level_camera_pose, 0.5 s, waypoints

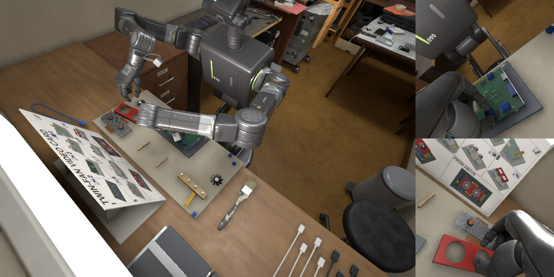R -258 609 632, 0 100 0, -66 0 -75, 10, tips 15 29 124, 15 64 126, 6 44 74, -10 40 66, -21 39 60. L -58 676 488, 0 100 0, -66 0 -75, 1, tips 15 -35 123, 16 -58 125, 6 -45 63, -10 -43 56, -22 -42 51. Base. Camera 1531, 7 81 58, 100 -9 0
R435652408500600500434500425010t500500500i500500500m500500500r500500500l500500500 L486669372500600500434500425001t500500500i500500500m500500500r500500500l500500500 B500500500

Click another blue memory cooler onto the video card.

R436652408500600500434500425010m500500499l501500499 L486669372500600500437500422000t501488496i502513495r499500500l501501501
